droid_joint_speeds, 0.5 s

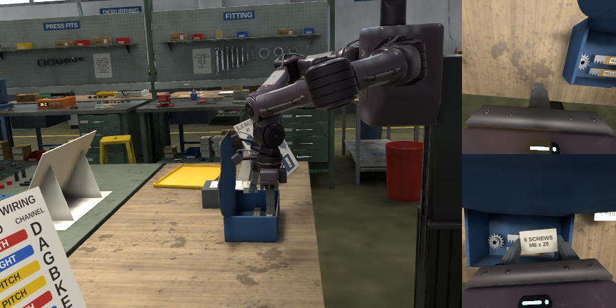R joints 85 26 -106 100 -67 -21 155, 480 -61 122, 25 3 -97, 12 -99 0, 69. L joints 84 54 -101 113 -76 -10 149, 407 215 138, 1 0 -100, 0 -100 0, 0. Torso joints 897. Base. Camera 353 1417 575, 12 -97 -23, -99 -12 -5

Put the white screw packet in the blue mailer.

[-0.23, -0.16, -0.14, -0.44, 0.30, -0.09, -0.04, 0.46, 0.00, 0.01, 0.00, 0.01, 0.00, 0.00, 0.01, 1.00, -0.001, 0.000, 0.001, 0.000]
